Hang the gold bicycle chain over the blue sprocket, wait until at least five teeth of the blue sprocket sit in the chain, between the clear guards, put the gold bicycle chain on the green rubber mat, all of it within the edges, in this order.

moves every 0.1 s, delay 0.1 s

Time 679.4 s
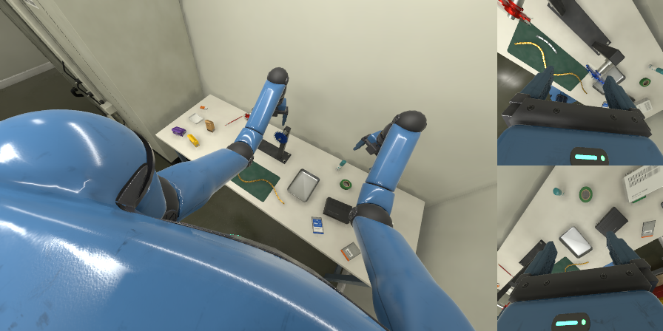C559 R619650347505599512539509408094e581623275 L524648398504600506599497489094e486619329

hold
R496501500501504501500 L498500497501497499500
R491503500502510502500 L495501494502493498500
R485506501502517503500 L492502490503488497500
R479507502503523504500 L489502486504483496500
R474509502504529506500 L486503484504479495500
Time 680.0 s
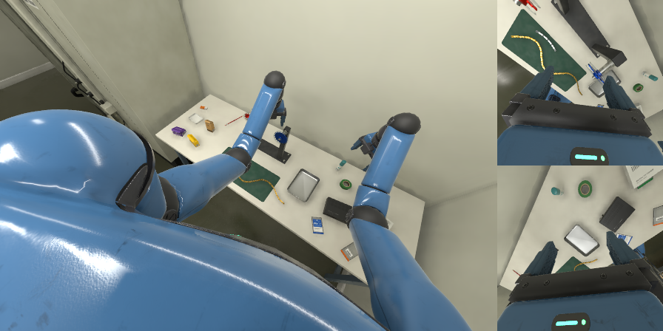C559 R614652348504599514520513403094e578625274 L521649395506599511600494503094e484623325

R472510502505532507494 L485504483504476495494
R473511501504533508500 L486504483504476494500
R475510501503533510496 L488504484503477494495
R477509502502533511500 L488503485501477493500
R478509502502533511495 L489503486501477493495
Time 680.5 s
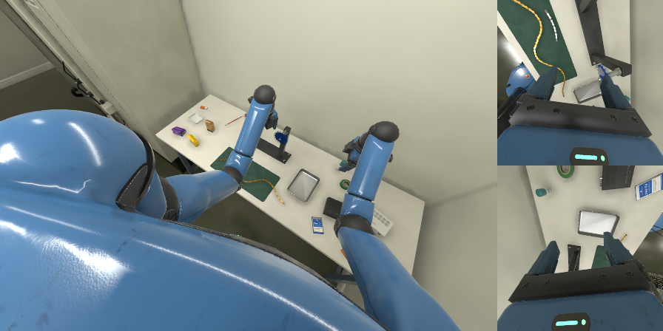C559 R600658349499598520457518411084e572631270 L514651386510597522587481545083e478636314

R478508502502532511500 L489503487501477493500
R478508501502532511495 L488503486501477493494
R478508502502533511500 L488503485501477493500
R477509502502534511495 L488503485501476493495
R478508502503534511500 L488503486501476493500
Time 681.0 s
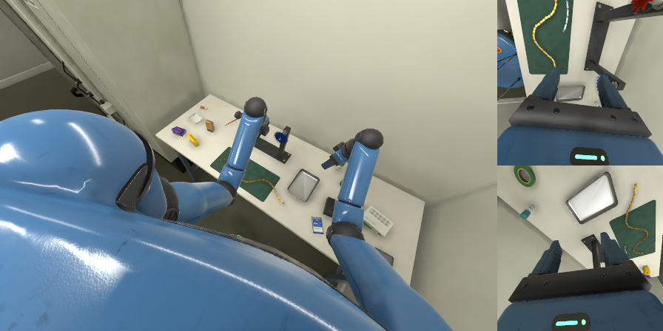C559 R587663350494596526411506455069e567636265 L507653378512595529555469578067e472643304

R478508502503533511496 L488503486501477493495
R479508502502532512500 L488504487501477493500
R479508502501532512496 L488505488501477493496
R479508502500532512500 L488506491501478493500
R478509501499531513496 L489508496501479492496
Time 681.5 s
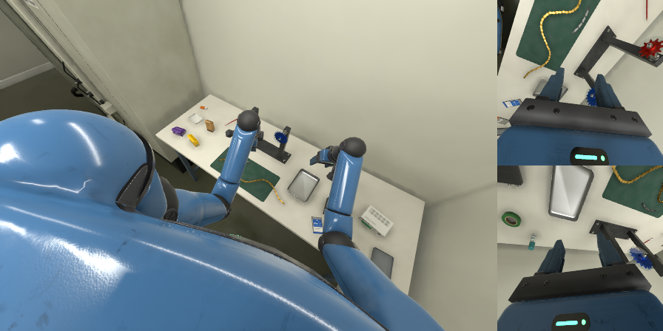C559 R575667351492594534402486517061e561641260 L500655371511593536511462592058e466648293

R477509501498531515500 L489512500500478492500
R476509501496531517497 L489514504500478491496
R476509501495531517500 L489515506500479491500
R476509502495530517496 L489515507500479491496
R476509502495529517500 L490516507501479491500
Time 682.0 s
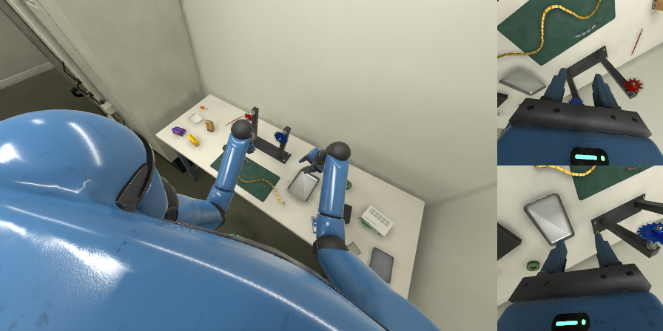C559 R562673352485593534437464569050e557643257 L494662372510591541467464587046e462651286

R477508501496529517497 L490515507501480491497
R477508501496530517500 L489515506500480491500
R477508501495530517496 L489515506500480491496
R476508502495529517500 L489515506501479491500
R476508502496530518497 L489515507501478490496
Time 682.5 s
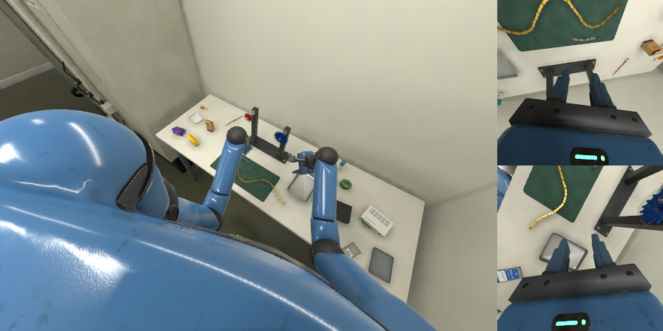C559 R549677353476590537497461592043e553644255 L488671376508589545430473566039e459652282

R477509502495531518500 L489515507501479490500
R477508502495530517496 L489515506500480491496
R477508502496530517500 L489515506500480491500
R477508502496530517497 L489515507501479491497
R479507502496528516500 L490514506501480492500
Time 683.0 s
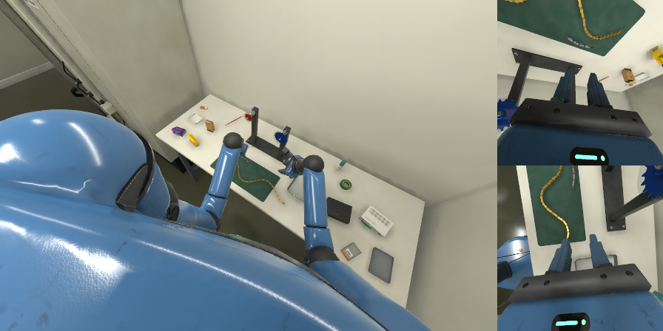C559 R536682354471584546559478578033e550647249 L482680380505587549406488532028e457653279

R481507501496525515500 L491513505500482492500
R485506501497520512500 L492511504500486493500
R489504501497515509500 L494508503500490496500
R494502501498509505500 L497504502500494498500
R498501500500504502500
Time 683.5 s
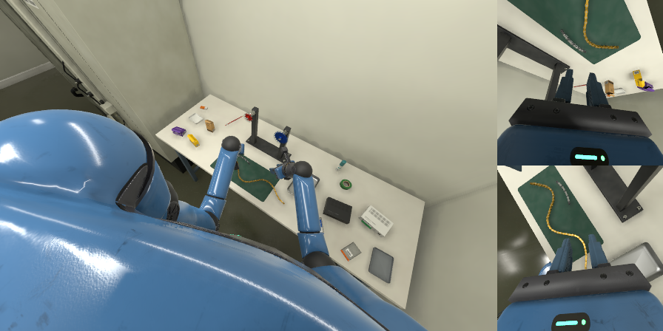C559 R528686355471581552587499549033e547648246 L478686383502587550400499505028e456653278

hold
hold
hold
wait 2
R500504500e500504501 L500504500e500505499
R500511500e500511501 L500511500e500512499
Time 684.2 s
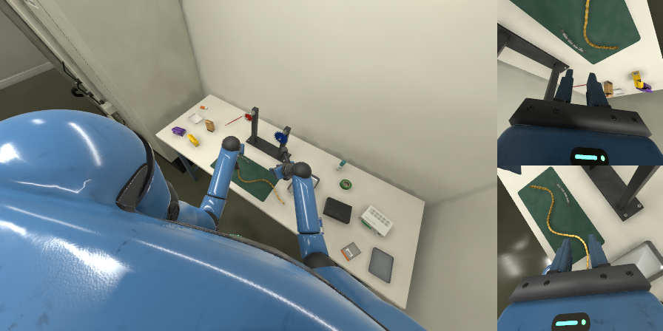C559 R527686355472580552588500548033e547648245 L478686383502587550400500504028e456653278

R500518500e500518501 L500518500e500518499
R500523500e500520500 L500523500e500521499
R500526500e500521500 L500526500e499521498
R500523500e500520500 L500523500e500520499
R500519500e500520500 L500519500e500520499
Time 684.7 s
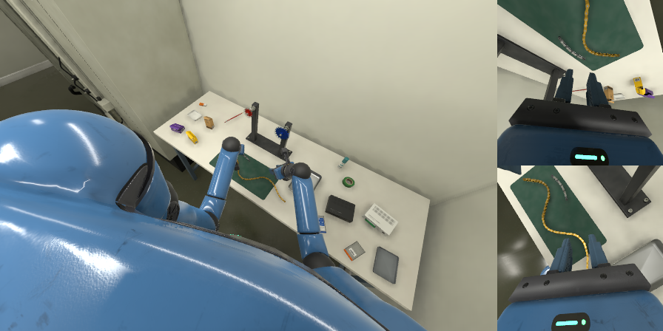C559 R527687355471580552588500548033e547648245 L478688383502587550400500504028e456653278

R500517500e500520501 L500518500e500520500
R500519500e500520500 L500519499e500520499
R500520500e500520500 L500520500e500520499
R500520499e500520500 L500519500e500520500
R500519499e500520500 L500519500e500520500
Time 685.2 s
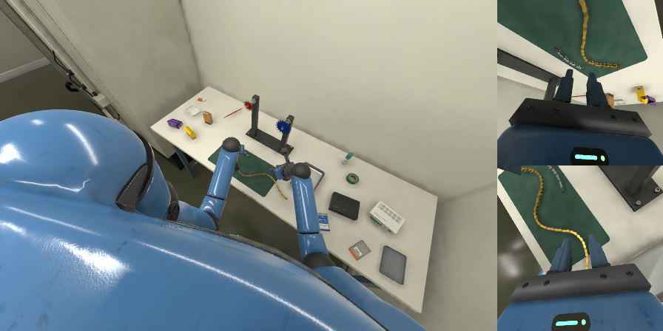C559 R527687355472580552588500548033e547648245 L478688383502587550400500504028e456653278

R500517500e500520501 L500518500e500520500
R500513500e500519502 L500513500e500520501
R500506500e500511501 L500506500e500512501
hold
hold
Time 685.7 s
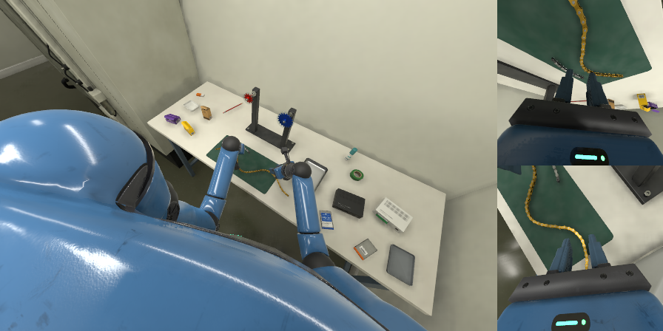C559 R527686355472580552588500548033e547648245 L478686383502587550400500504028e456653278

L499500499
hold
R500501500 L500500500
R499506502499500500500 L501506502501500500500
R497513505499500499500 L501513505
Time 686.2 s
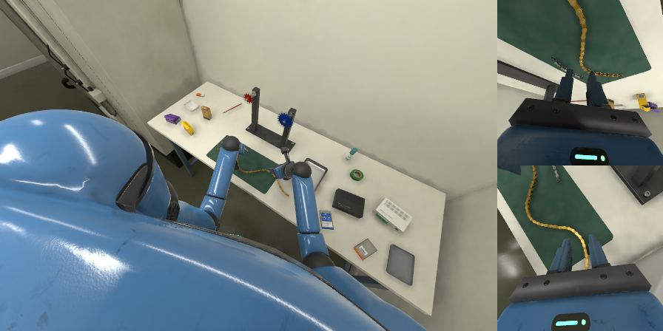C559 R527686355472580552588500548033e547648245 L478686383502587550400500504028e456653278

R496520507499500499500 L500520507502500500500
R496526508498500499500 L500524508
R497524507498500499500 L501524506502500499500
R498519504 L501519504
R500512501 L500513501
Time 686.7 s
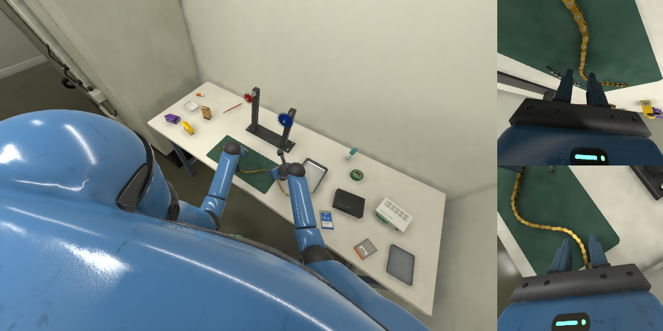C559 R526697359473582550588500548033e546647250 L478697386502585552400500504028e456653278

R500508500 L500507500
L500504499
R500501500
hold
R500501500500500500467 L500501500500500500472
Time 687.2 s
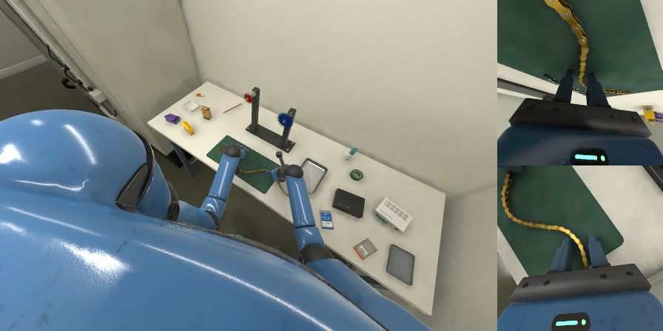C559 R525701360473582550588500548033e546646251 L478701387502585553400500504028e456653279

hold
hold
hold
hold
hold
hold
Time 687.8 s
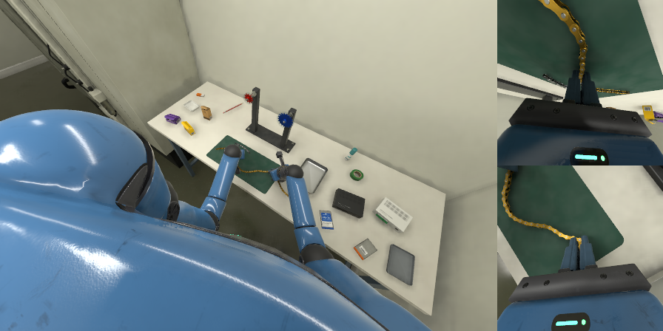C559 R526701359473582550588500548008e546646251 L478701387502585553400500504008e456653279

hold
R500495500501500498500 L501495501499499498500
R501488500502499496500 L501488501498498495500
R502478501504497494500 L501478502498497491500
R502471500505496492500 L501471501497496488500
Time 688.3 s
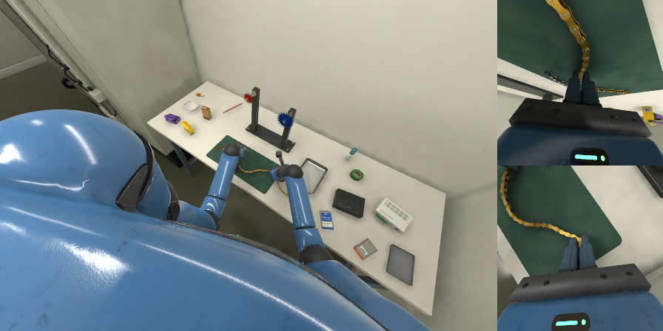C559 R526698359475582551587497548008e546647249 L478699387504585552400504502008e456653279

R504465499507496489500 L503465502496494485500
R506462499508495487500 L505462503494493482500
R509459500509494485500 L507459504494492479500
R511457500510494484500 L509458505494492477500
R512456500510494484500 L510457506493492477500
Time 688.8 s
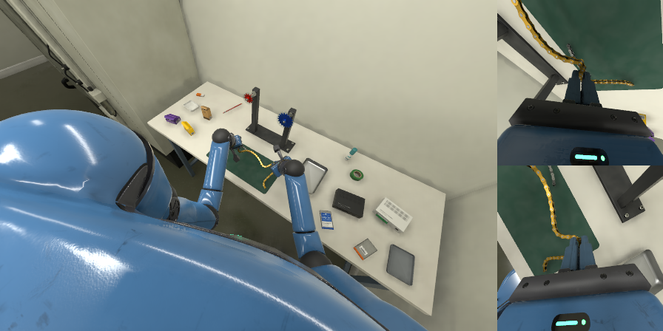C559 R529679359488579560579471554008e545648246 L481680388525585546407534489008e456652285

R513455500510494484500 L511455506493492478500
R514454500509495485500 L513454506494493480500
R516454500508495487500 L514454506495494482500
R517454501507496489500 L515454507496494485500
R518454501506497491500 L516455508496495487500
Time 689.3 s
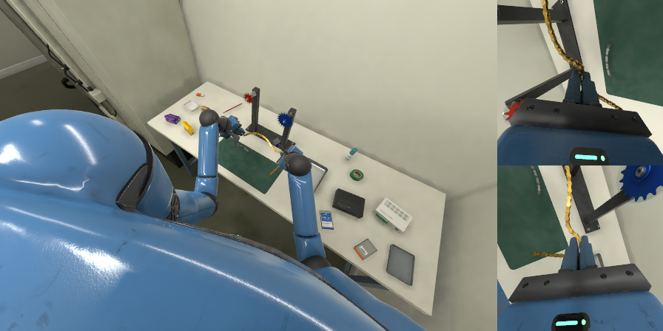C559 R536654359501568573560441554008e544649245 L487655392551575542430565471008e454648296

R518454501505497491500 L517455508497496487500
R518455501505496491500 L516455508497496487500
R518455501506497492500 L516455508497495488500
R518456501506497492500 L516456508497495488500
R518459502505497492500 L516459509497496489500
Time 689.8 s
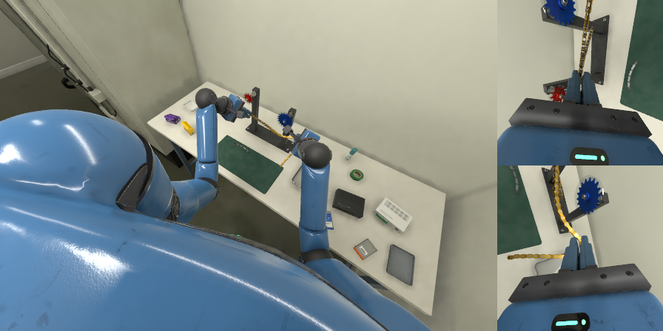C559 R546629360507559580545426550008e546646252 L496630396564563543451577460008e455643309

R519464505504498493500 L515465512497497491500
R519473509503499495500 L514474515498498493500
R519481513502499497500 L514481518500498495500
R517489514 L512488519
R514493513 L509493517
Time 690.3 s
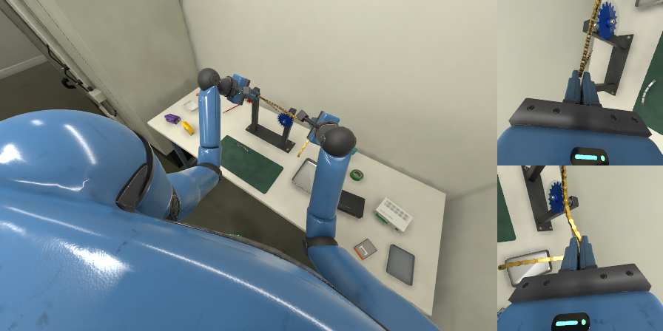C559 R557611364510552585534418547008e549641261 L505613404571555544466582454008e458635320

R510496509 L507496512500500500500
R506498505 L504498507
R503498502 L501498503
hold
hold
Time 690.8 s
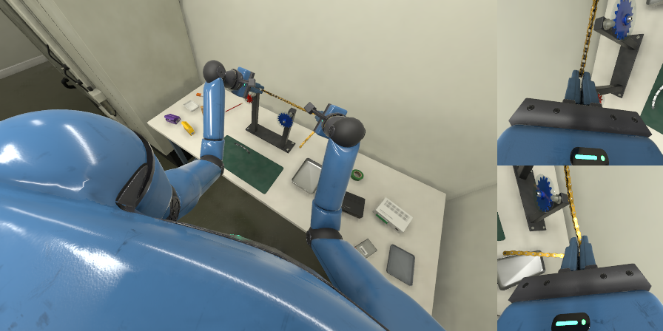C559 R561610368510552585534418546008e552638265 L508611410571555544466582454008e460632324

R500500500
hold
hold
hold
hold
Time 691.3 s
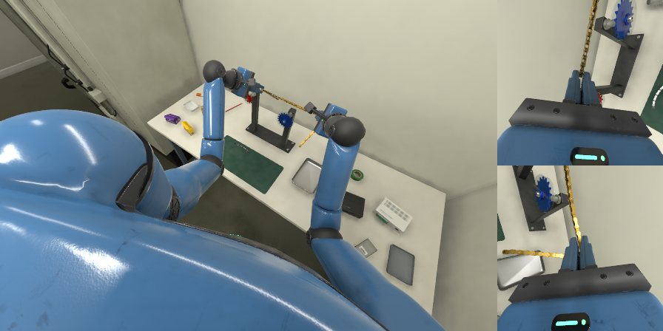C559 R561610369510552585534418546008e552638265 L508611410571555544466582454008e460632324

hold
hold
hold
hold
hold
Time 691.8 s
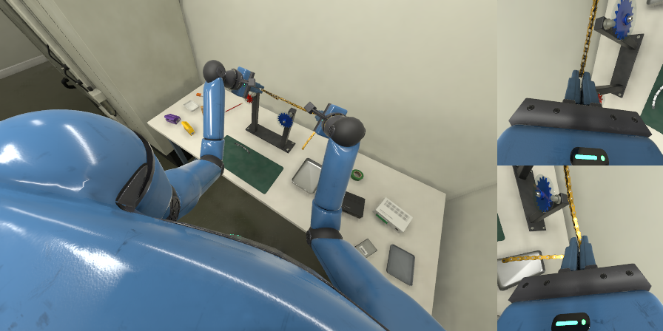C559 R561610369510552585534418546008e552638265 L508611410571555545466582454008e460632324

hold
hold
hold
hold
hold
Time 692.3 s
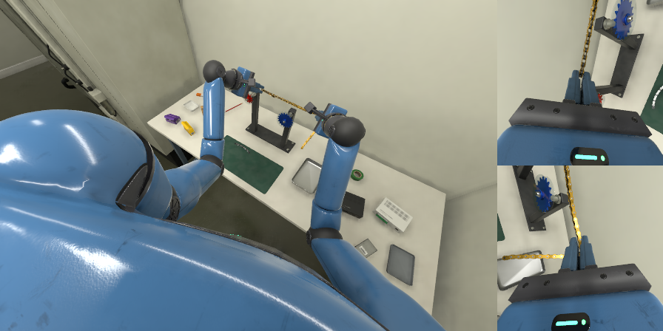C559 R561610369510552585534418546008e552638265 L508611410571555544466582454008e460632324

hold
hold
hold
hold
hold
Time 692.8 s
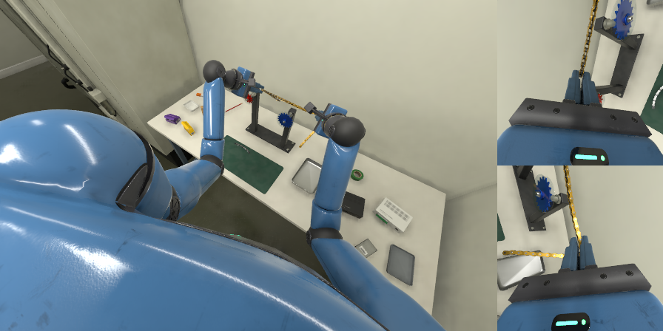C559 R561610369510552585534418546008e552638265 L508611410571555544466582454008e460632324

hold
hold
hold
hold
hold
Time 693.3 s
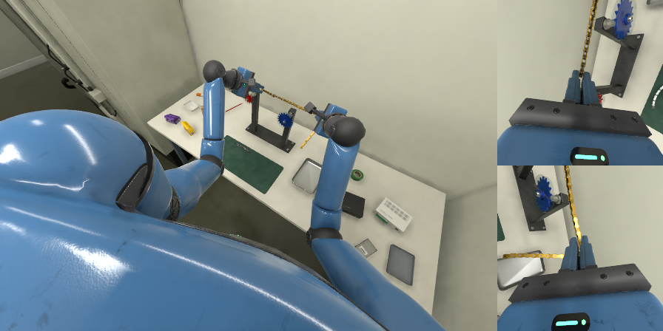C559 R561610369510552585534418546008e552638265 L508611410571555545466582454008e460632324

hold
hold
hold
hold
hold
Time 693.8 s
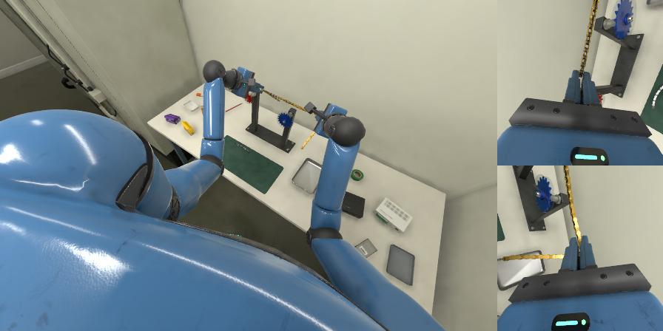C559 R561610369510552585534418546008e552638265 L508611410571555544466582454008e460632324

hold
hold
hold
hold
hold
